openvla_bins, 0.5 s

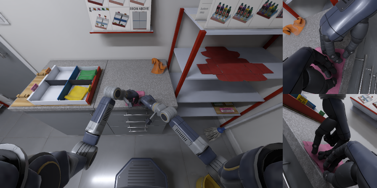R 3 72 727, -30 25 92, -56 -83 4, 3, tips 15 39 124, 24 57 125, 7 57 125, -10 40 66, -21 39 60. L -53 62 733, 1 61 80, -71 57 -42, 5, tips 15 -37 124, 24 -57 125, 6 -57 125, -10 -40 66, -22 -39 60. Base. Head 0 52. Camera 637, 0 -61 -79

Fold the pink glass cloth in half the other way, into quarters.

128 128 128 128 128 128 0 129 137 125 128 124 127 128 124 126 128 128 124 129 128 125 124 127 130 128 128 128 13 128 128 128 127 128 129 128 128 128 128 128 128 128 128 128 128 128 128 128 128
